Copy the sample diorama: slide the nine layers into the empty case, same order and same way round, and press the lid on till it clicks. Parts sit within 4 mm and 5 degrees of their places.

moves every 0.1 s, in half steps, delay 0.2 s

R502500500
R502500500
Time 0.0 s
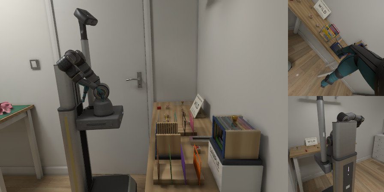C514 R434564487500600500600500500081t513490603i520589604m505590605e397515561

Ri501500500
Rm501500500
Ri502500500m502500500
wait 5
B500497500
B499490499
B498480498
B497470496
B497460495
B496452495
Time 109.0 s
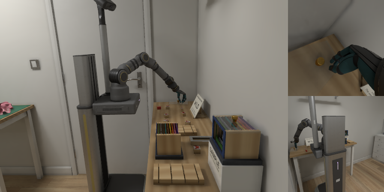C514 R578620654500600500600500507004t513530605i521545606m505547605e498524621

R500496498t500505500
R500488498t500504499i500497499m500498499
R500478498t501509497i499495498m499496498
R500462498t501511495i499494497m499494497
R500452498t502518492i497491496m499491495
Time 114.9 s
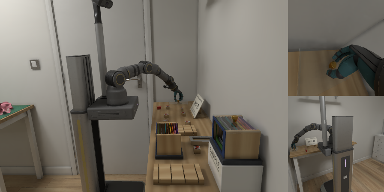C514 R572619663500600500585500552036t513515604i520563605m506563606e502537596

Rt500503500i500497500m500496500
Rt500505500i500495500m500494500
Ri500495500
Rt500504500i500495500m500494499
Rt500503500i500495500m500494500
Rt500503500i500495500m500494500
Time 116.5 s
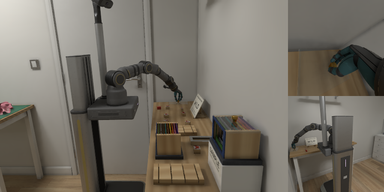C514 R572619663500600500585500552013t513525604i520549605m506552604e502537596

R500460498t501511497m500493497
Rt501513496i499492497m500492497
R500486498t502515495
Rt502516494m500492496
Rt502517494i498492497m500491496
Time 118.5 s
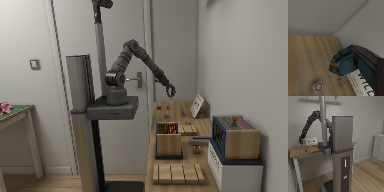C514 R551600633501600500593500536011t513526604i520548605m506552605e479500590

R486476317498546500500
R486476317498546500500
R486476317498546500500
R484476317498546500500
R484476317498546502500
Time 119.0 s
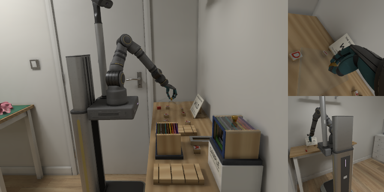C514 R549596599500600499600500507010t513526604i520547605m505551605e469492583

R486478317498546502500
R486478317496546502500
R486478317496546500500
R484478317496546500500
R486476317498546500500
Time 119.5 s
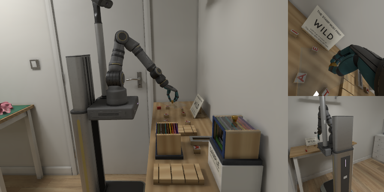C514 R546592565500600499598500478010t513526604i520547605m505551605e467488574

R484476317498546500500
R484476317498544500500
R478480317496542500500
R472484322496536500500
R468488338496530500500
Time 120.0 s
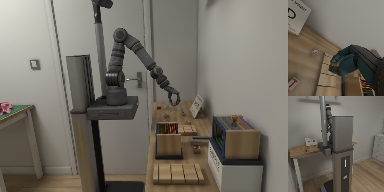C514 R543588531499600498587500450010t513527604i520547605m505551605e469485564

R467492356498522500500
R466496372498518498500
R467498380498514498500t500516494i499495498m500490494
R465498384498514498500
R463498386500512500500
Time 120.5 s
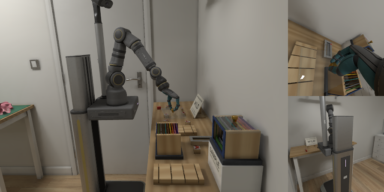C514 R537586501498600498576500435010t513527604i520547605m505551605e471484551

R461498379500514500500e495510430
R458498365500514500500e492514424
R461502377500514498500e495516428
R467506402500510498500
R477508440
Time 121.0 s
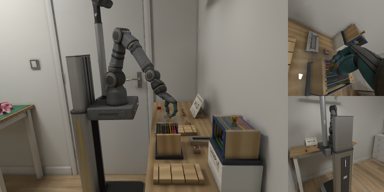C514 R530586479498600497570500428010t513527604i520547605m506552604e471486539

R488506469498504500500
hold
hold
hold
hold
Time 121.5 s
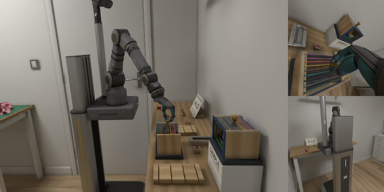C514 R526587467498600497566499425010t513527604i520547605m506552604e471488531

hold
hold
hold
R502500502
hold
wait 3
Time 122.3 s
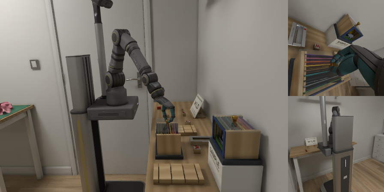C514 R526587466498600497566499425010t513527604i520547605m506552604e471488531

R500502502496504500500
R502506506492510501500
R502510506488510501500
R504510506488508501500
R502510502
R500510500
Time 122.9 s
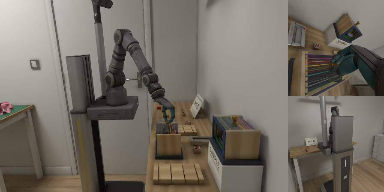C514 R526588467498600494564497423010t513527604i520547605m506552604e474488534

hold
R500504498t502516495m499489495
R502502496
R502500494
R502502494504500500500
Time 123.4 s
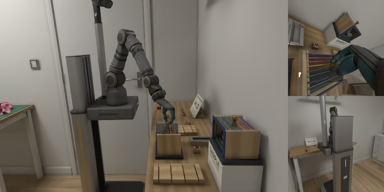C514 R526590467497599490562494422010t513527604i520547605m506552604e478489536

R500504494508500499500
R500506494510500499500
R500506496510500499500
R500508498508500499500
R500512500
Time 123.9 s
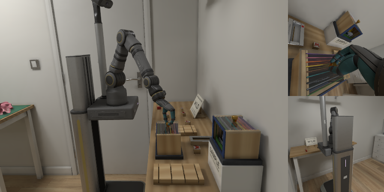C514 R526591466497600493562496422010t513527604i520547605m505552604e477489533

R500516500
R500520500
R500522502
R500526502
R500530502
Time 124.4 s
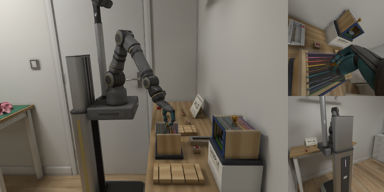C514 R526592466498600496562498422010t513527604i520546605m505551604e476490531

R502532502t502517494i498494498m500492498
R504500498500500500500
R502498500502500502500
hold
hold
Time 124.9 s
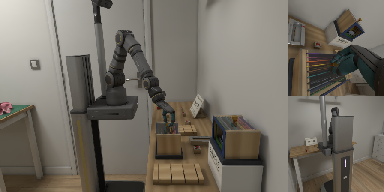C514 R526592466499600496562498422010t513526604i520546604m505551603e476490530

R500502500500500500500
hold
R502500500
hold
hold
hold
R502500500
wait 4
Rt501509498i499497499m500496499
Rt500499500i500499500m500499500
Ri500501500m500501500
Rt500499500i500502500m500502500
Rt500499500i500503500m500503500
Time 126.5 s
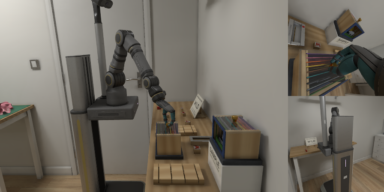C514 R526592466498600496562498422013t513524604i520546605m506552605e476490531

Rt500498500i500503500m500503500
Rt500491500i500513500m500509500
Rt500489500i500515500m500512500
Rt500492500i500514500m500509500
hold
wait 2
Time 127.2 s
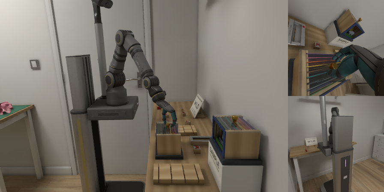C514 R526592466498600496562498422036t513514604i520562605m506564605e476490531

R500492500
R500478500
R503454512
R509424533
R521408567502500500500
R534408604
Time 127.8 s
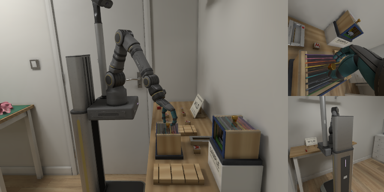C514 R526589466498600496562498422040t512513604i520565605m506565605e475489532

R542420629
R545432639
R540444625
R531456598e445494514
R521470565
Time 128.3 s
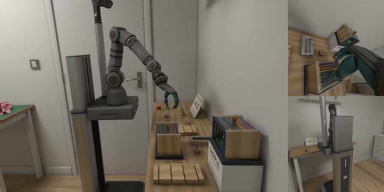C514 R532573485498600497563499422040t513513604i520565605m506565605e464483546

R511482535
hold
hold
R502500502
hold
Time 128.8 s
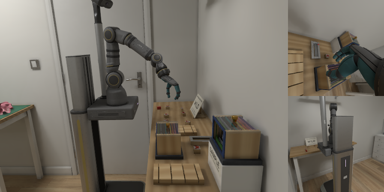C514 R536567498498600497562499422040t513513604i520565605m506565605e457483548

hold
hold
hold
hold
hold
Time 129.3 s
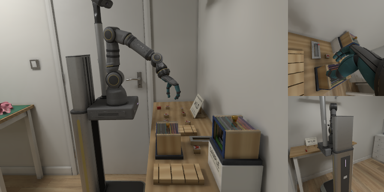C514 R536567498498600497562499422040t513513604i520565605m506565605e457483548

hold
hold
hold
hold
hold
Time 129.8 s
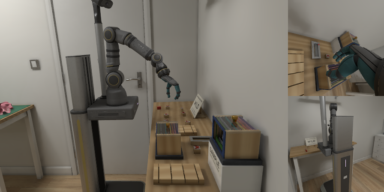C514 R536567498498600497562499422040t513513604i520565605m506565605e457483548

done
